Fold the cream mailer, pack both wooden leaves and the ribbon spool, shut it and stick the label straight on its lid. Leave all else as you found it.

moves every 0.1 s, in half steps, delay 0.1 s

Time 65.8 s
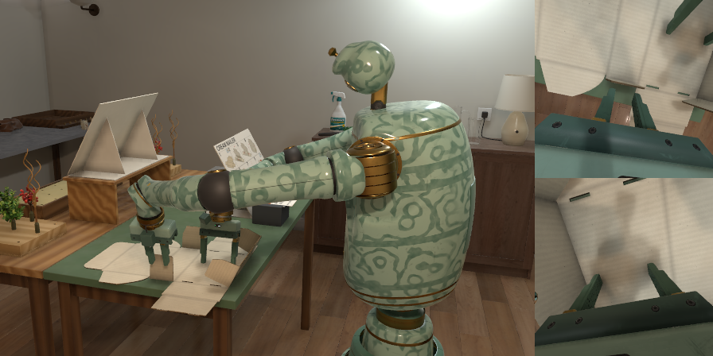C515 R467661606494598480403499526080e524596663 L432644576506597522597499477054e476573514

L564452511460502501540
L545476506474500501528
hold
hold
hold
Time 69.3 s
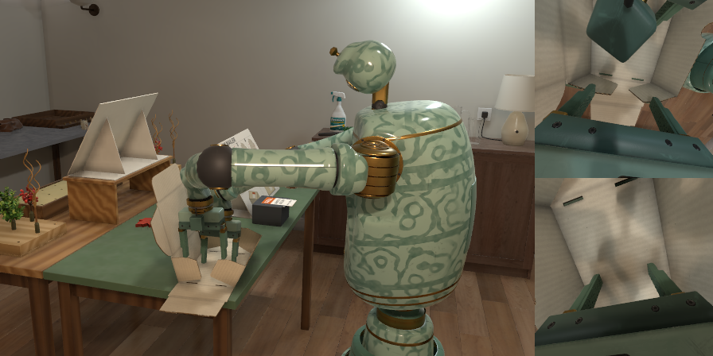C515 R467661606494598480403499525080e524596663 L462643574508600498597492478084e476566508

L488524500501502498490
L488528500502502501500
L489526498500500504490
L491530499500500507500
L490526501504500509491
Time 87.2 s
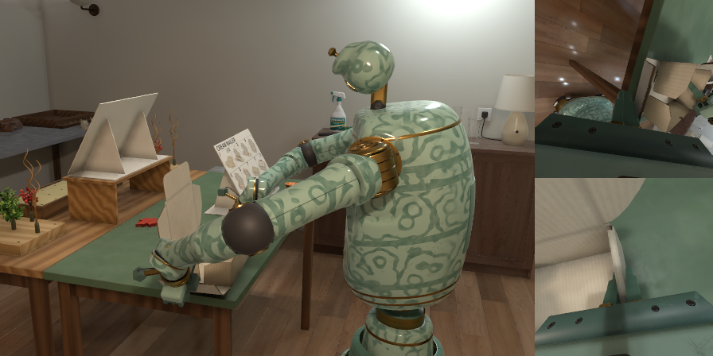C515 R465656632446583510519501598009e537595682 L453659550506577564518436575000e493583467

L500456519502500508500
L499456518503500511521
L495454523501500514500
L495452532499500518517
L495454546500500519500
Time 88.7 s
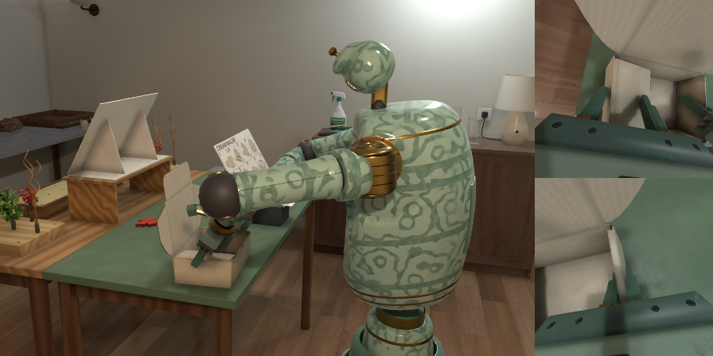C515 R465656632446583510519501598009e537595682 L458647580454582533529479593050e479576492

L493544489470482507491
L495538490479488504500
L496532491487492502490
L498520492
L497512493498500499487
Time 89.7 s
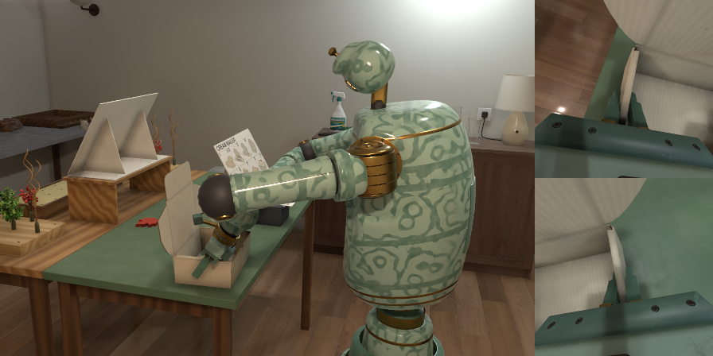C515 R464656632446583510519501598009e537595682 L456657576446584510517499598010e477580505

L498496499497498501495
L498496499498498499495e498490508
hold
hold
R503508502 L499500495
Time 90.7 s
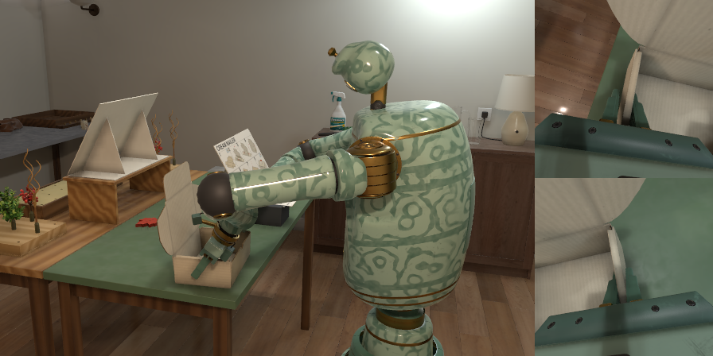C515 R465656632445583510519501598009e537595682 L456656575446584510518499598018e477579504

hold
hold
L499502495
L500504496
R502508504 L500512496
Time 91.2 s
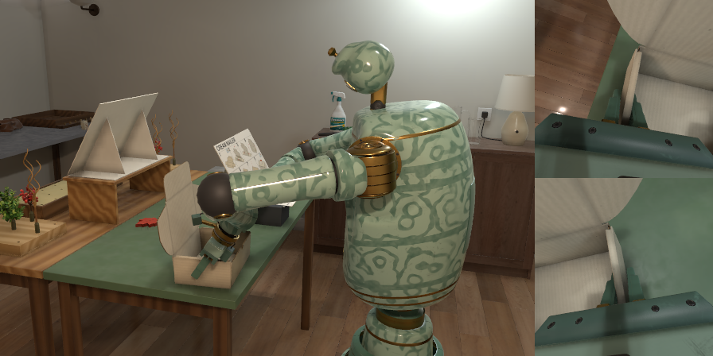C515 R465656632446583510519501598014e537595682 L456656575446584510518499598013e477579504

R502514504 L500522496
R502518504 L499524495
R502522504 L500522496
R501524505 L499524495
R501526505 L499524495
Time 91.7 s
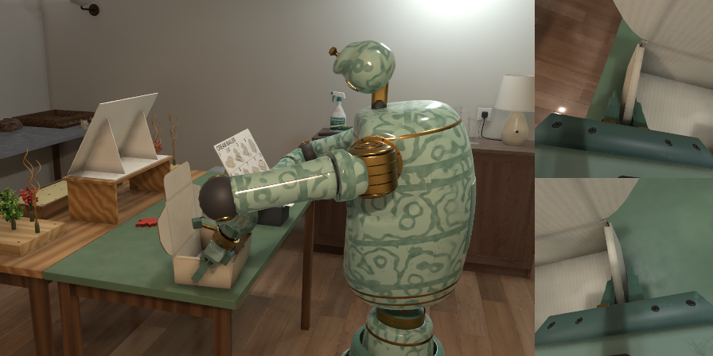C515 R465658632447584510519501598013e538596682 L456659575447584510517499598013e478581505

L499524495
hold
hold
L496520495
hold
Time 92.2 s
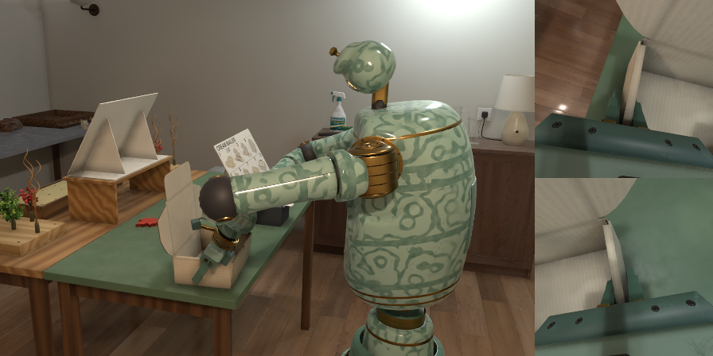C515 R465658632448585510519501598013e537596682 L456660575448585510517499598013e478581505

hold
hold
hold
R499524506 L496524495
R500528504 L496528495
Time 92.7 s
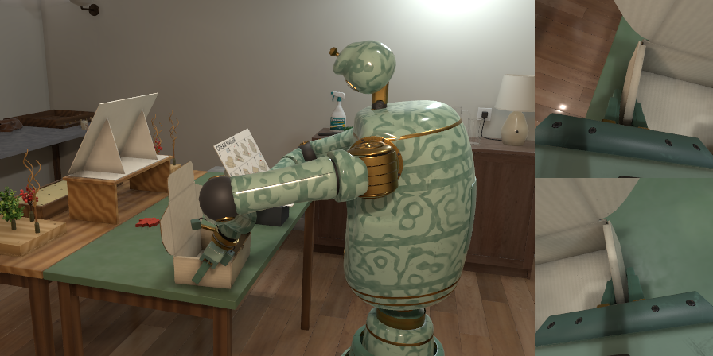C515 R465658632448585509519501598013e537596682 L456660575449585510517499598013e478581505

hold
R498528503 L495528497
hold
hold
L495526497
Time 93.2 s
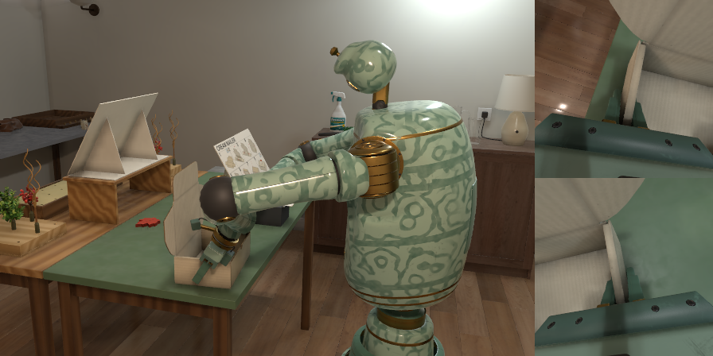C515 R465659632449585509519501598013e537596681 L456660575449586510517499598013e478581505

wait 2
L495528497
R498528503
R496528502
R497528501 L496528500
R497528501
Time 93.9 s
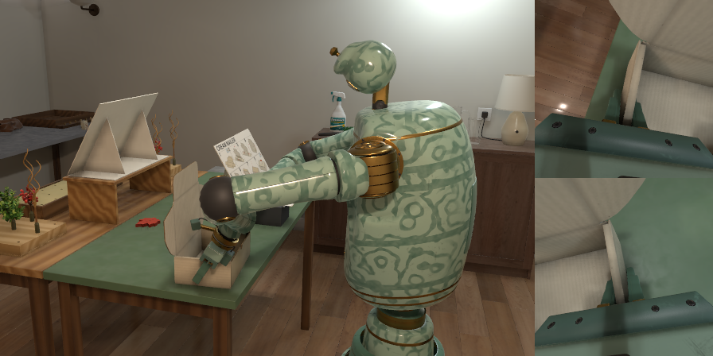C515 R465659632449585509519501598013e537596681 L456660575449586510517499598013e478581505

R497528501503500507523 L495528501499500509523
R496528502508502507500 L495528497495496509500
R499528506511504505500 L494528494492494509500
R498528508513508506500 L495528492489492510500
R499528509513508506500 L494526491489492510500
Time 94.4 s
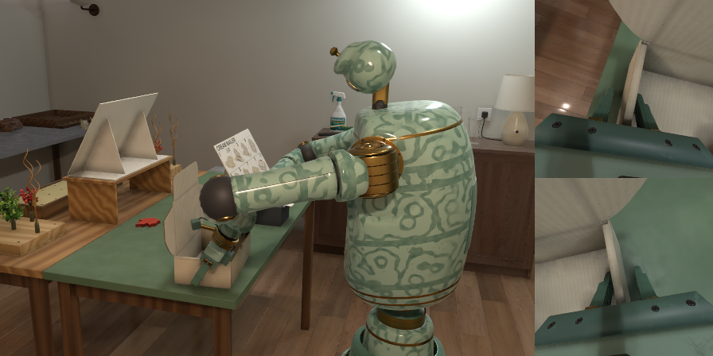C515 R465659633450585514521496598036e536596680 L456660574449586505516504599036e477581507

R499528506 L494528494492494509500
R498528503506504506500
hold
L496528500
R497526501503502507510 L496526500500496507510
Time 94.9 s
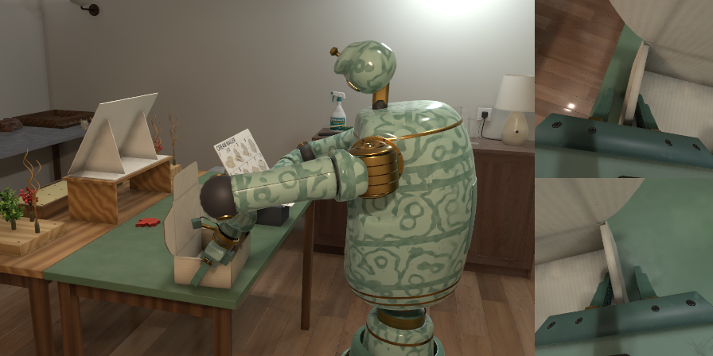C515 R466659633450585517522494597036e535596680 L456660573448585502514506599036e477581508

R496516495498498508500 L496514507508502507500
R495502490492494509510 L498500511513506506510e500500488
R496486491492494509500e507492511 L499484509
R501468494499498506500e500480507 L502466504502500504500
R512442496500500493500 L514444499498500492500
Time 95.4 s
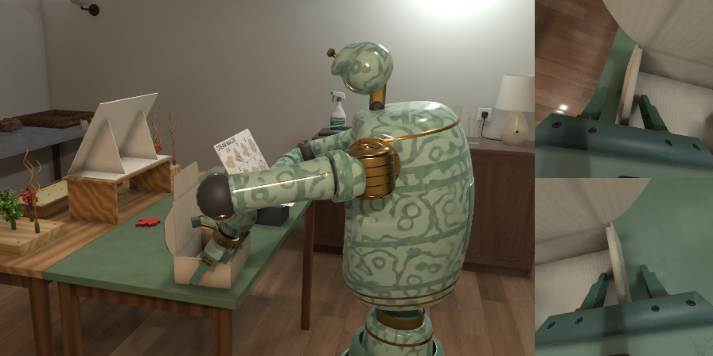C515 R465656632448585510519500598056e537595682 L456657575448585509517500599056e477580505

R520426498496500476500 L523430493495500478500
R518424501494502468500 L519426493494500468500
R514428504494502468500 L513430494495500466500
R509456501496500479500 L508456495497500477500
R504486498 L504486498
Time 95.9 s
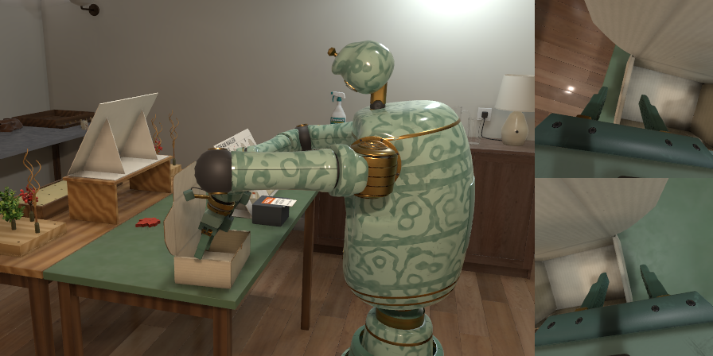C515 R470637632468595506519500598056e533580684 L460638574469595506518500598056e477565501

R501500498499500497500
hold
hold
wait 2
R503500499
L503502499
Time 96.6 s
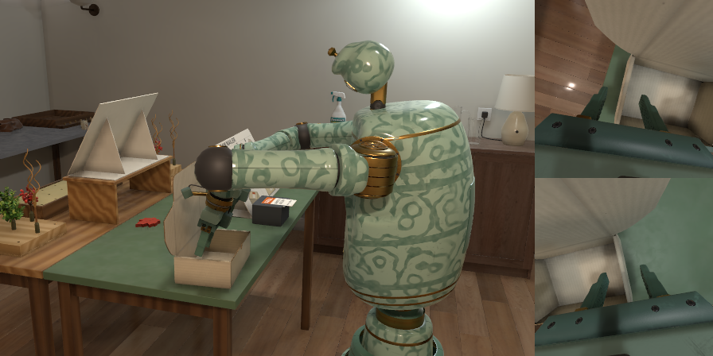C515 R470637631469595506519500598056e533580683 L460638574470595506517500598056e477564501

hold
R502500501
hold
hold
R522500544499490486500 L485500451495512492500
R542498589498480473500 L470498400492526483500
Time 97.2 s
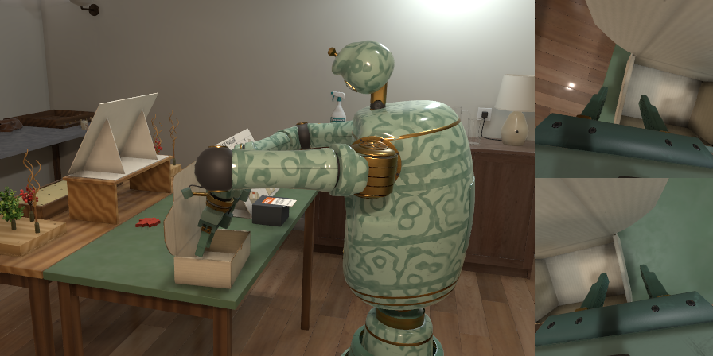C515 R472637636473596505516499599056e535579686 L459638569472596505521501598056e478565497

R548496602497476470500 L464498382492532479500
R550498603497476470500 L464498382490532478500
R552498604498480473500 L463498384490532478500
R549498597498482476500 L463498384491532480500
R529498560 L463498384492528483500
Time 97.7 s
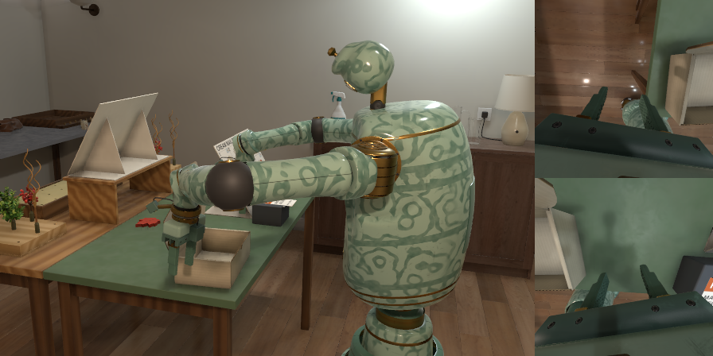C515 R485636663498600500495500600056e550576697 L449638537493600503550501586056e487566474

R509498520 L466498390492522486500
R502500504501500498500 L480500432494512491500
L495500478498504496500
hold
hold
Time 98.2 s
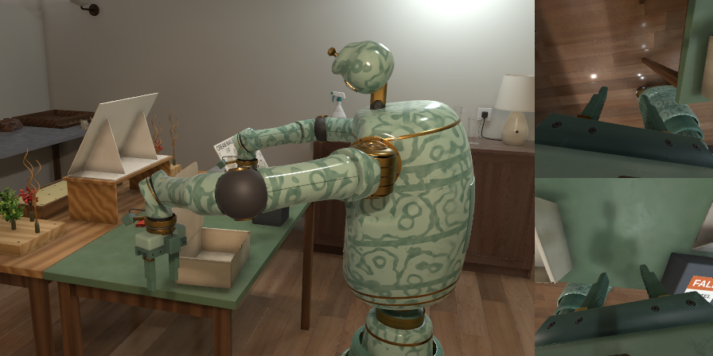C515 R486636666500600500494500600056e551576698 L444638522501600501559499581056e490567468

L500500500499500502500
hold
R500498500
hold
hold
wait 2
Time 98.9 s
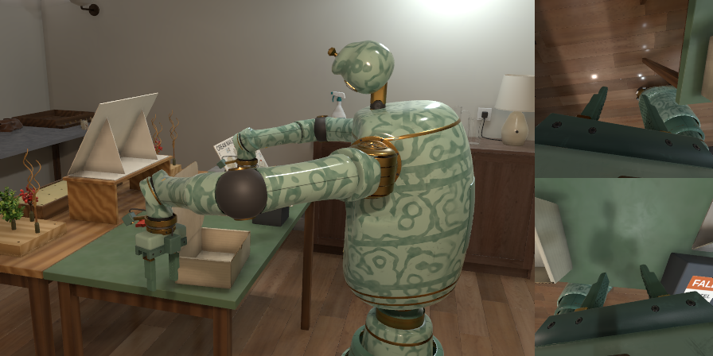C515 R486636666500600500494500600056e551576698 L444638522500600500559500581056e490567468

B502499501
B505497501
B508496502
B511495503
B513494503
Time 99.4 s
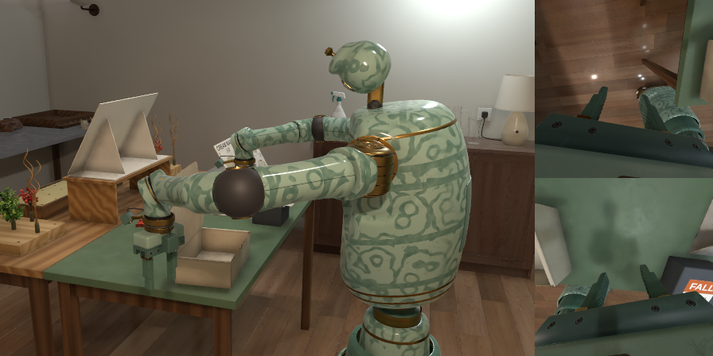C515 R482636668500600500494500600056e547576700 L442638524500600500559500581056e488567470

R500498500 B515493503
B517491504
B519490505
B521490505
B522489505
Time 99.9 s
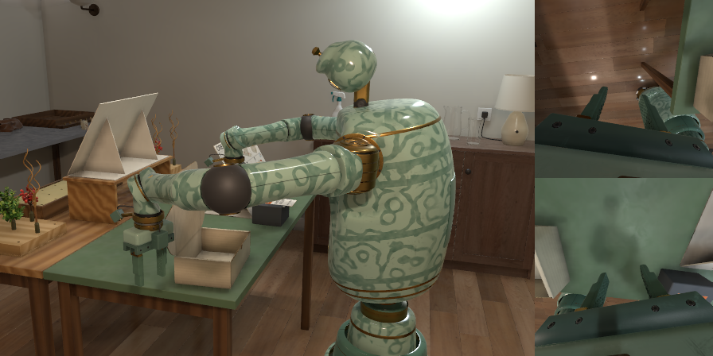C515 R474636673500600500492500600056e539576705 L435638528500600500558500582056e483567475

B522489506
B523489506
B524488506
B524488506
B524488505
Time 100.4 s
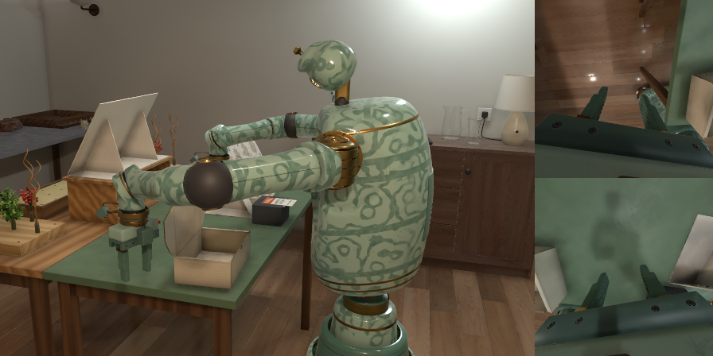C515 R461636680500600500490500600056e526576713 L425638534500600500556500583056e475567482

B523489505
B522490506
B521490505
B519490505
B517491504
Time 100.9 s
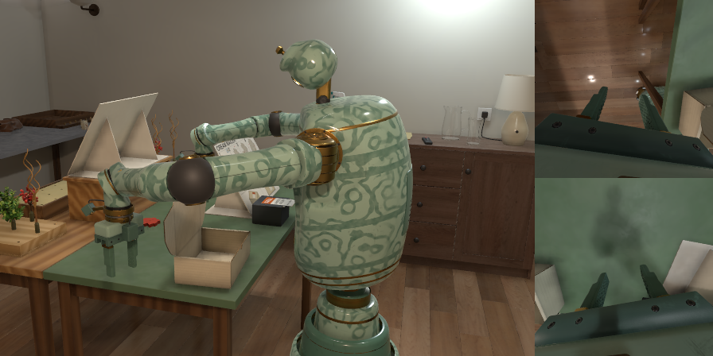C515 R448636686500600500488500599056e512576721 L416638540500600500554500584056e466567489

B515492504
B513494503
B511495503
B509496502
B506497501
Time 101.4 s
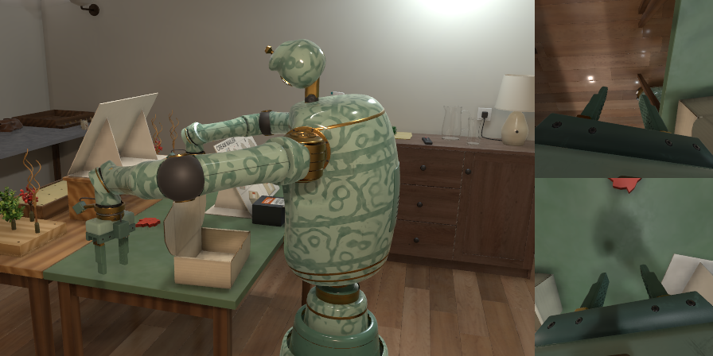C515 R440636690500600500487500599056e503576727 L410638544500600500553500585056e460567493

hold
hold
hold
R446504505497496517540
R391510511494492534540
